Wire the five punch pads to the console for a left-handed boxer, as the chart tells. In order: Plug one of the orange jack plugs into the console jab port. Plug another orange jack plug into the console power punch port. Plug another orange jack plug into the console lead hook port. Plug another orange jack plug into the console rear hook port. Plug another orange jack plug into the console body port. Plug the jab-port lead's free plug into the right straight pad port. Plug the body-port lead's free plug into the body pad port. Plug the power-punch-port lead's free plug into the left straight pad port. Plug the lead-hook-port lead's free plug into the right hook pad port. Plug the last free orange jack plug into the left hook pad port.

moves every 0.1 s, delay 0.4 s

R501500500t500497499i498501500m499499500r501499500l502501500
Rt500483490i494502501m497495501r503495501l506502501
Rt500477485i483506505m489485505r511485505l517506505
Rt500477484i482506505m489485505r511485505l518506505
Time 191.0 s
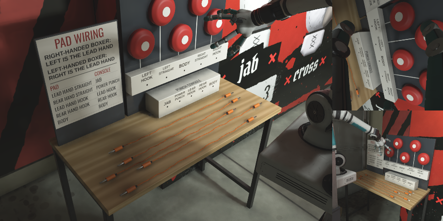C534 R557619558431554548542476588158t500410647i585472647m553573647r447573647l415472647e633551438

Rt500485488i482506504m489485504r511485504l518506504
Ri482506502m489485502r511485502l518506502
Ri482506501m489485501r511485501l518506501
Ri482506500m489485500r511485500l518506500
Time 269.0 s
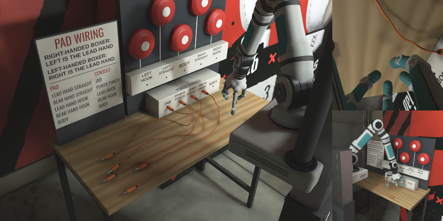C534 R590718594497596529522473594104t500381627i519493647m518525647r482525647l480494646e600567530

R523502481499522503500
R523503481499523503500
R521503482499521502500
R516503486500515501500
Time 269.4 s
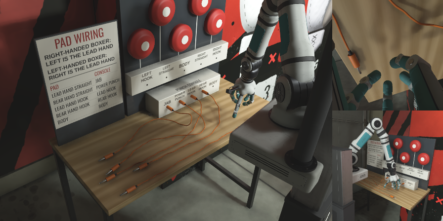C534 R599719587501596526548476584104t500381627i519493647m518525647r482525647l480494646e604565529

R510502491500509501500
R504500496500505500500
hold
hold
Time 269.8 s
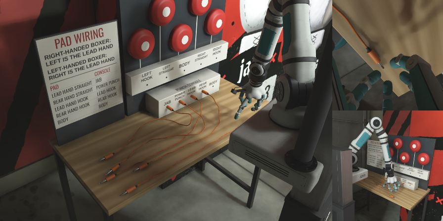C534 R609720579505597524574480564104t500381627i519493647m518525647r482525647l480494646e607564528

R500500499
hold
hold
hold
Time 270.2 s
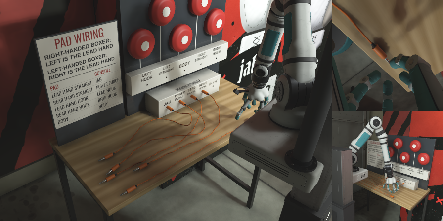C534 R610720578506597523577481561104t500381627i519493647m518525647r482525647l480494646e608564527

R499503498499500500500
R497506497497500501500
R495507496496500501500
R495507496495500501500
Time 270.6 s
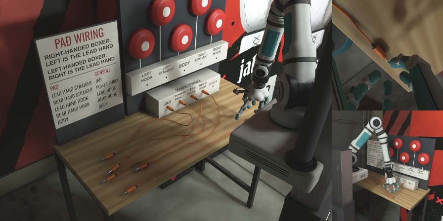C534 R610720578506597523577481561104t500381627i519493647m518525647r482525647l480494646e608564527

R494507496495500501500
R491513494493500502500
R489520491490500502500
R488523491490500502500
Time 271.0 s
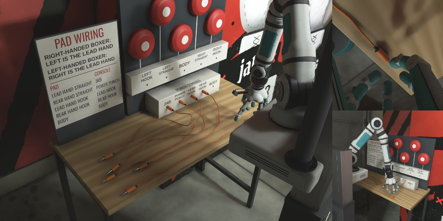C534 R608724577505598518577484562104t500381627i519493647m518525647r482525647l480494646e607566530

R492521494494500502500
R497516497497500501500
R500508498
hold
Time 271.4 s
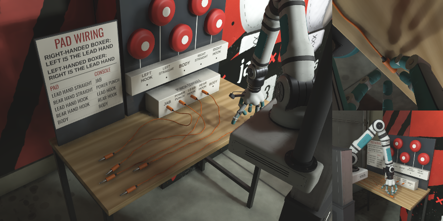C534 R604730574503600507577493563104t500381627i519493647m518525647r482525647l480494646e604572538

hold
R501499500m499498500r501498500l502500500
Ri493503500m496494501r504494501l507502500
Rr504494501l507502500
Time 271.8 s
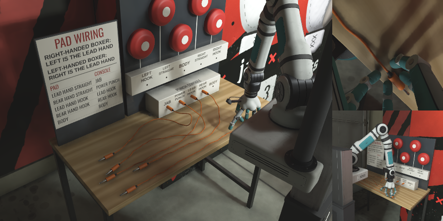C534 R602736572502600502577497563104t500381627i519493647m518525647r482525647l480494646e604576541

Ri493503499m495493500r505493500l507502500
Ri496501499m495493499r505493499l504501500
Rm493492498r507492498
Rm492492497r508492497
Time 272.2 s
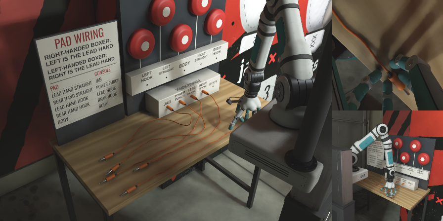C534 R603736573502600502577497563098t500381627i516495648m515521648r485521648l485495647e604576541

Rm489492496r510492496
Rm487494494r513494494
Rm485497493r515497493
Rm486501495r514501495
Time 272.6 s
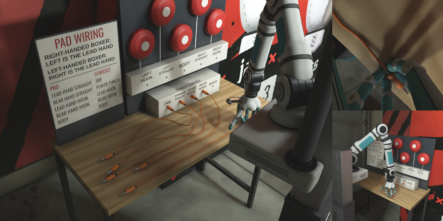C534 R603736573502600502577497563090t500381627i512496647m514514648r486514648l488496647e604576541

hold
hold
hold
hold
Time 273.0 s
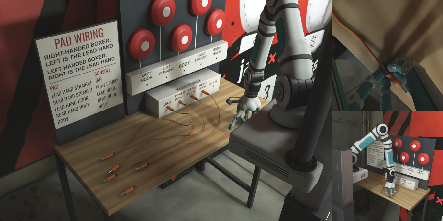C534 R603736573502600502577497563087t500381627i512496647m513512647r487512647l488496647e604576541

R500498499
R500496499
R500491499
R500485499
R500479498
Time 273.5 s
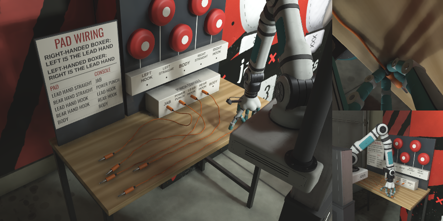C534 R603736573502600502577497563088t500381627i512496647m513514647r487514647l488496647e604576541

R500478498
R500486499
hold
hold
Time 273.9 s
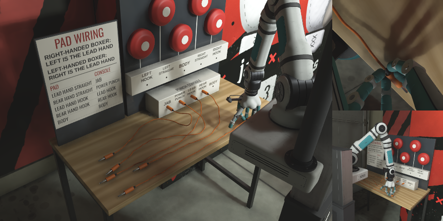C534 R602731572502600503577497563088t500381627i512496647m513514647r487514647l488496647e604571536

hold
R501499499
R500498502501497500500
R497496507503491499500
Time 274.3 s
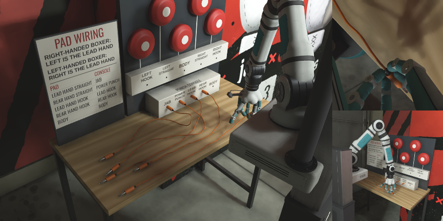C534 R602727572502600503577497563088t500381627i512496647m513514647r487514647l488496647e604569534

R493495514505484498500
R491493520506478498500
R489492524508474498500
R488492526508471498500
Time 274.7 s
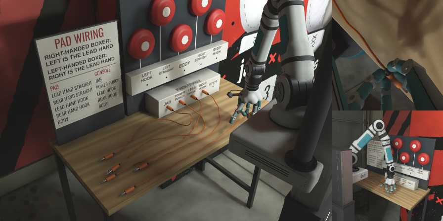C534 R602726573502600504575496566088t500381627i512496647m513514647r487514647l488496647e604569533

R488492527508470497500
R488493528508470497500
R488495526507472498500
R490497523506475498500
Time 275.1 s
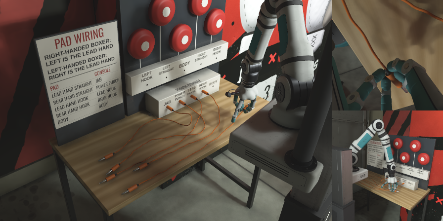C534 R597724583502599515547486587088t500381627i512496647m513514647r487514647l488496647e602569533

R491497521505477497500
R490498522504477497500
R490500523503477497500
R490502525503476497500
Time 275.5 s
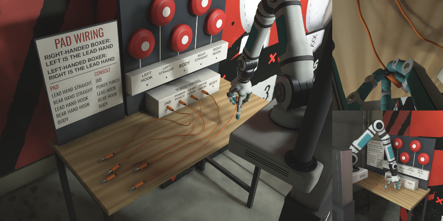C534 R591721596497597526501474597088t500381627i512496647m513514647r487514647l488496647e601570534

R488503528501474496500
R487504531497474495500
R489505530490480494500
R493506525485487493500
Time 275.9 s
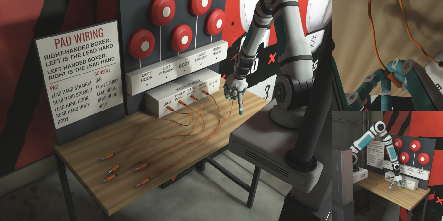C534 R586721607492595529467470589088t500381627i512496647m513514647r487514647l488496647e600574538

R497505519486493494500
R498503512490497495500
R499500505495499497500
hold
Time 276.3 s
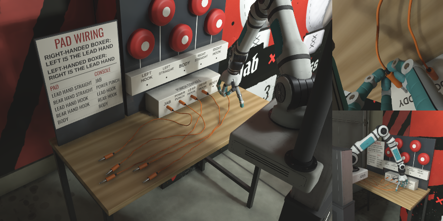C534 R582724618492598516440483578089t500381627i512496647m513514647r487514647l488496647e597584547

hold
hold
R502499505500499501500
R503499510
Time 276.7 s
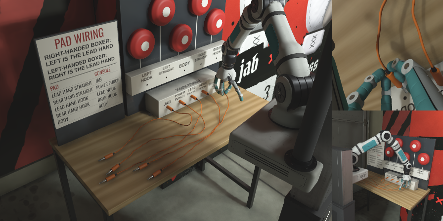C534 R581725623498600502436497577089t500381627i512496647m513514647r487514647l488496647e596589551

R502500510
R499500508
R497499507
R496498505501500501500
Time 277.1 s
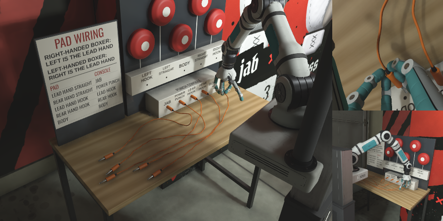C534 R581725624497600503435496576089t500381627i512496647m513514647r487514647l488496647e596591552

R497500503505500504500
R498501502510500508500
R498500501512500509500
R497500502512500509500
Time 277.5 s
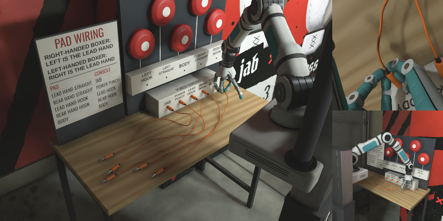C534 R581725628497600503435496576089t500381627i512496647m513514647r487514647l488496647e596593553

R496501504511500509500
R497500505509500508500
R499499503506500505500
R502500498i500501500m497505501r504506501l500502500
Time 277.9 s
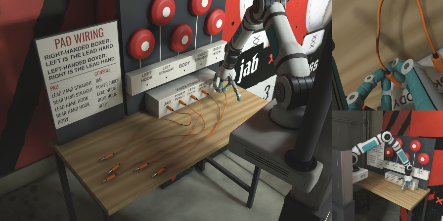C534 R579726630486598516437479574088t500381627i512496647m513514647r487513647l488496647e599589551

Ri499502500m495507500r506509501
R501499498500500500500i500501500m493508500r508510501l500502499
Rm490507499r509508500l500500499
Ri500499500m488504498r511505499l500499500
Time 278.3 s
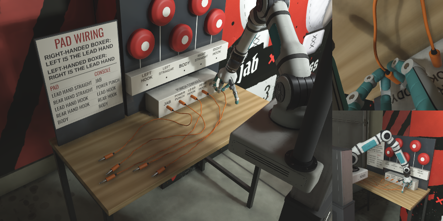C534 R578727631477594526439465572087t500381627i512496647m513512646r487512646l488496647e601588551

Ri507497500m496510499r503511499l493497500
Rm498511499
Rm499510499r502511499l493497500
Rm503508499r498509499
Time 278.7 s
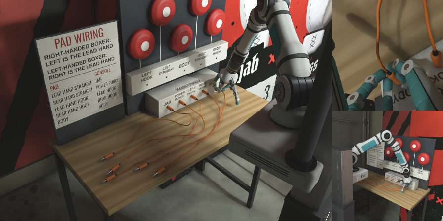C534 R579727630477594526439465572093t500381627i512497647m513518648r487518648l489497646e601588551

Ri502499500m507503500r494504500
Rm510497501r491498501
Rm504495501r495494501
Rm499496500r499495500
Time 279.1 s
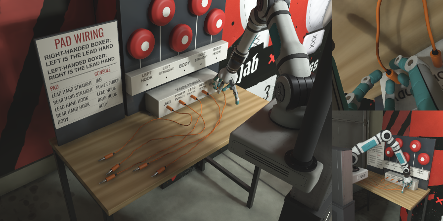C534 R579727631477594526439465572104t500381627i518494647m513528647r487528647l482494646e601588551

Rr502497499
R500499499r502499499
hold
hold
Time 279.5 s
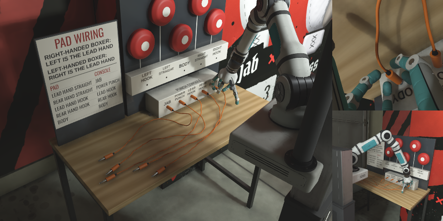C534 R579727631477594526439465572106t500381627i519494647m520525647r480525648l481494646e601588551

R500500500500501500500
R499500500
R499500500500501500500
hold
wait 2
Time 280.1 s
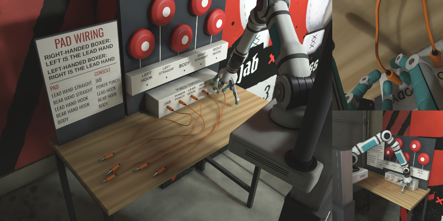C534 R578727631478594526440465572104t500381627i519494647m518525647r482524647l481494646e600589551

Ri493502500m495494501r505494501l507503500
hold
Ri493502500m495494501r505494501l507503500
Ri493502499m496494500r504494500l507502499
Ri492503499m495494500r505494500l508502499
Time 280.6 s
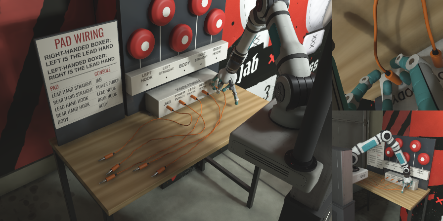C534 R578727631478594526440465572100t500381627i517494647m517523648r484522648l483494647e600589551

Rm495494500r505494500l507502498
Ri491504497m494495500r506495500l508503498
Ri489505495m492494499r507494499l510504496
Ri486506492m492494497r509494497l511504495
